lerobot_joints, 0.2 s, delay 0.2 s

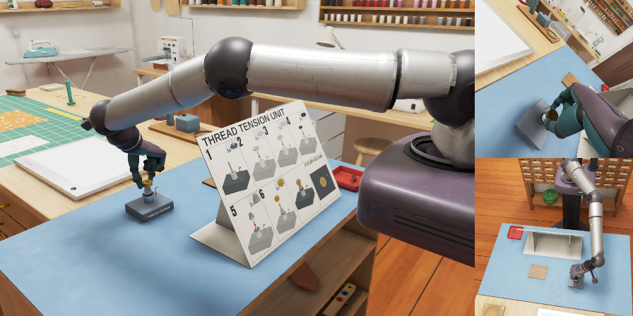R joints -30 86 -37 33 1 70 102, 728 118 92, 1 0 -100, 21 -98 0, 12, tips 18 27 124, 16 62 125, 7 45 63, -10 42 57, -22 41 51. Torso joints 855. Base. Camera -52 661 546, 60 -70 -39, -76 -65 -1
{"j1.pos": -29.7, "j2.pos": 86.2, "j3.pos": -37.1, "j4.pos": 33.0, "j5.pos": 0.9, "j6.pos": 70.0, "j7.pos": 102.0, "grip.pos": 12, "thumb_x.pos": 17.6, "thumb_y.pos": 26.6, "thumb_z.pos": 124.4, "index_x.pos": 16.0, "index_y.pos": 62.0, "index_z.pos": 124.5, "middle_x.pos": 6.7, "middle_y.pos": 44.8, "middle_z.pos": 63.0, "ring_x.pos": -9.6, "ring_y.pos": 41.5, "ring_z.pos": 56.6, "little_x.pos": -21.6, "little_y.pos": 41.1, "little_z.pos": 51.2, "t1.pos": 855.2, "forward.pos": 0.0, "left.pos": 0.0, "turn_left.pos": 0.0}

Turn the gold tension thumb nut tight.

{"j1.pos": -32.8, "j2.pos": 81.8, "j3.pos": -36.5, "j4.pos": 44.3, "j5.pos": -1.1, "j6.pos": 57.7, "j7.pos": 93.4, "grip.pos": 23, "thumb_x.pos": 15.6, "thumb_y.pos": 19.6, "thumb_z.pos": 124.5, "index_x.pos": 14.9, "index_y.pos": 72.1, "index_z.pos": 125.5, "middle_x.pos": 6.7, "middle_y.pos": 44.0, "middle_z.pos": 69.9, "ring_x.pos": -9.5, "ring_y.pos": 40.4, "ring_z.pos": 61.3, "little_x.pos": -21.6, "little_y.pos": 40.1, "little_z.pos": 54.2, "t1.pos": 855.3, "forward.pos": 0.0, "left.pos": 0.0, "turn_left.pos": 0.0}
